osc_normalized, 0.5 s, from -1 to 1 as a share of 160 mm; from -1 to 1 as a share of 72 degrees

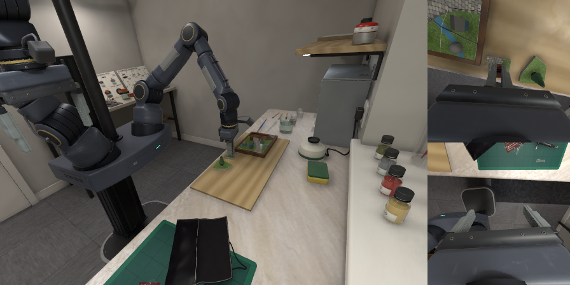R 313 -326 1117, 0 0 -100, 0 -100 0, 110. L 487 171 814, -1 0 -100, 4 -100 0, 10. Base. Camera 762 -512 1253, -41 79 -47, 90 42 -9

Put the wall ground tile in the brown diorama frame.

[0.000, 0.000, 0.000, 0.000, 0.000, 0.000, -1.00, 0.043, 0.144, 0.342, 0.006, -0.002, -0.162, 1.00, 0.000, 0.000, 0.000]
